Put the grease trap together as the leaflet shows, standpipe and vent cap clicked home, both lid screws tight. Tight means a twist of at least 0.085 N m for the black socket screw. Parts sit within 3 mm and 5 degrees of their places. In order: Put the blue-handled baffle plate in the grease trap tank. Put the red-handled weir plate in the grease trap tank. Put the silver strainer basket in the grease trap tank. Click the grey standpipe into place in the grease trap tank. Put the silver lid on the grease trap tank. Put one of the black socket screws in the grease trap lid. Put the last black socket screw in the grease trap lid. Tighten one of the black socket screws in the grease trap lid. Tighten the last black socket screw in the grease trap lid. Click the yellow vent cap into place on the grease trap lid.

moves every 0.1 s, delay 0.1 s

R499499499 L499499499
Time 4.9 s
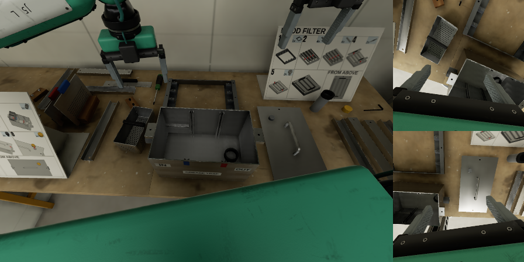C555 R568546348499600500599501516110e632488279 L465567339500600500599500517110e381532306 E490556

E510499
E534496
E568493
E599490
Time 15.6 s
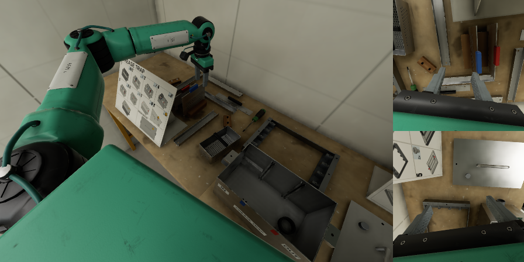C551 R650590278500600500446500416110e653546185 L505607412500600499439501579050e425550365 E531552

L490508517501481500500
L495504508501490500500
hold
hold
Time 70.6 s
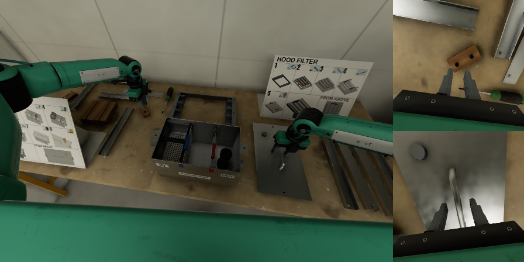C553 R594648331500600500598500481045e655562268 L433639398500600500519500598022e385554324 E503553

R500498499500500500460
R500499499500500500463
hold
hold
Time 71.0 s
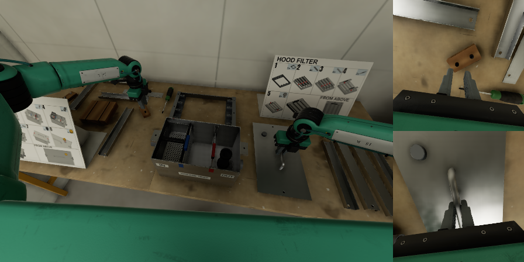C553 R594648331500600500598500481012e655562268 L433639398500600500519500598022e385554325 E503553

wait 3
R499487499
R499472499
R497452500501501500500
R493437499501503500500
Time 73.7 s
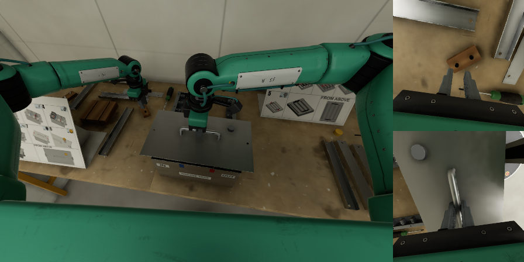C553 R504602326500600499481500402012e597541324 L434639398500600500519500598022e385553324 E503553

hold
hold
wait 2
R502497499
hold
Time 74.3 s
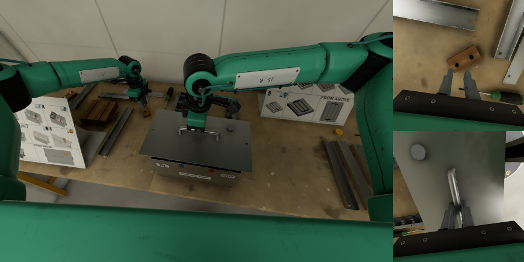C553 R504602326500600500480500402012e596541325 L433639398500600500519500598022e385553324 E503553

hold
hold
R501503498498500501500
R500510497497500502500
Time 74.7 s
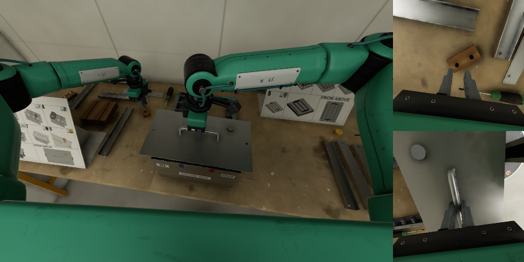C553 R504602326500600500481500402012e596541325 L433639398500600500519500598022e385553324 E503553

R501510497497501501500
R502505498498501500500
R502500500499500500500
R503498500
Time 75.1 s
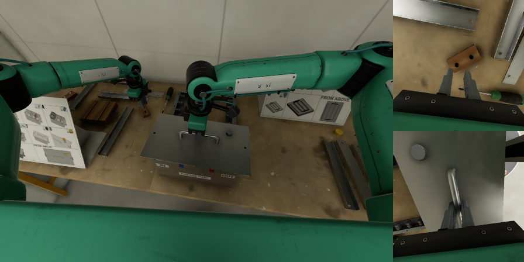C553 R504607326498600496480495402012e597545324 L433639398500600500519500598022e385553324 E503553

R503498499500500499500
R501499498501500498500
R500500498502500498500
R500500498503500499500
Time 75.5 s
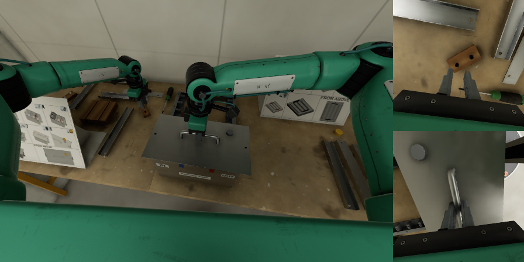C553 R504608326500600497480497402012e597545325 L433639398500600500519500598022e385553324 E503553

R500500498503500499500
R500501498
R501500498
hold
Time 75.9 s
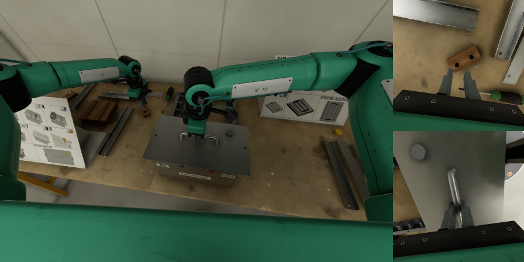C553 R504609326502600500480500402012e595545325 L433639398500600500519500598022e385553324 E503553

hold
R501496499
hold
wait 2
R501496498500500500523 L499509497
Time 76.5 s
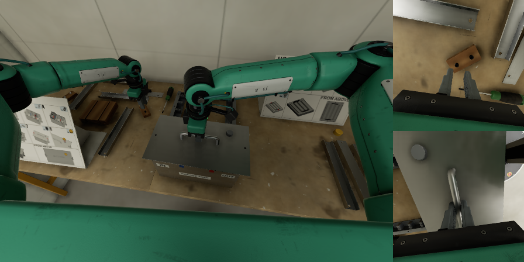C553 R504609326502600499480500402012e596545325 L433639398500600500519500598022e385553324 E503553

R501499498 L498520495
R501501499 L499522496
L500517498
L501508499
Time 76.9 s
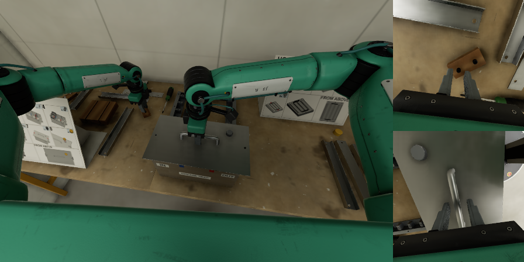C553 R504609326502600499480500402035e596545326 L433647397500600500519500598022e386558324 E503553

hold
L501498499
L501498499501500500477
hold
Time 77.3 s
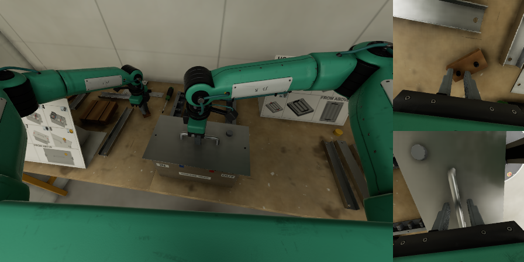C553 R504609326502600499480500402035e596545325 L433648397500600500519500598022e386558324 E503553

L501499499500500500500
hold
hold
hold
